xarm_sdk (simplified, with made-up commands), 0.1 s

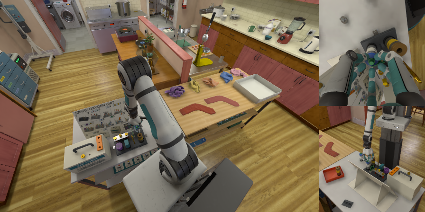R 511 -23 154, 0 0 -100, 3 100 0, 32, tips 0 -24 147, 23 -7 147, 14 20 147, -14 20 146, -23 -8 146. Base. Camera 4 139 1018, 50 -40 -77, -62 -79 0
arm.set_servo_cartesian([511.3, -23.3, 153.8, -179.8, 0.0, 178.2])
arm.set_gripper_position(174)
arm.move_thumb(0.0, -24.2, 146.6)
arm.move_index(22.8, -7.4, 146.9)
arm.move_middle(14.0, 19.6, 146.5)
arm.move_ring(-14.1, 19.8, 146.3)
arm.move_little(-23.3, -7.7, 146.2)
base.move(0.0, 0.0, 0.0)

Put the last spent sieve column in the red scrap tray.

arm.set_servo_cartesian([506.8, -21.9, 177.8, -179.8, -0.1, 176.2])
arm.set_gripper_position(217)
arm.move_thumb(0.0, -29.2, 146.6)
arm.move_index(27.8, -9.4, 146.9)
arm.move_middle(17.0, 23.6, 146.5)
arm.move_ring(-17.1, 23.8, 146.3)
arm.move_little(-28.3, -8.7, 146.2)
